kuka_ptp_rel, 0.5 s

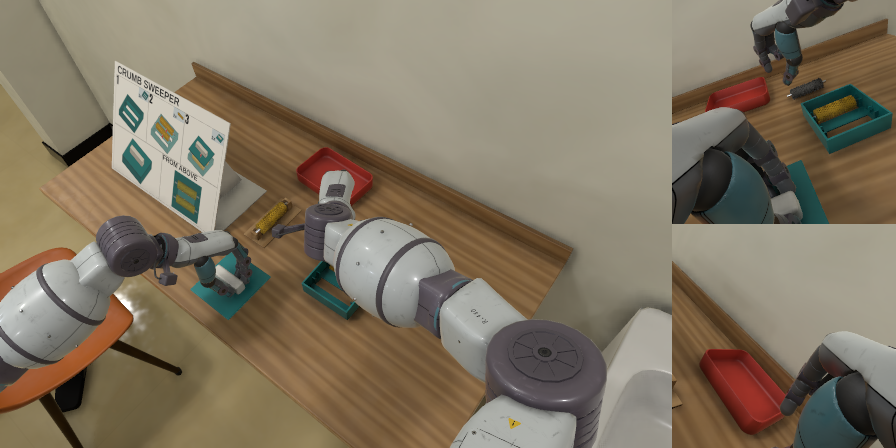R joints 88 22 -103 80 16 -47 88, 874 47 106, 35 7 -93, 92 16 36, 22, tips 22 28 153, 23 87 155, 9 54 93. L joints 30 40 -23 109 50 -66 18, 638 198 83, -7 -25 -97, -95 31 -1, 19, tips 21 -37 153, 30 -76 154, 6 -77 155. Torso joints 547. Camera 238 -253 972, 54 27 -80, 34 -94 -8

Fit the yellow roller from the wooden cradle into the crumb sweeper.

R: PTP_REL {A1 3.09, A2 -1.24, A3 -4.29, A4 -3.53, A5 3.84, A6 20.72, A7 -9.75}
R: GRIP(21.9)
L: PTP_REL {A1 0.09, A2 0.04, A3 0.06, A4 0.15, A5 0.00, A6 -0.07, A7 0.06}
L: GRIP(3.4)
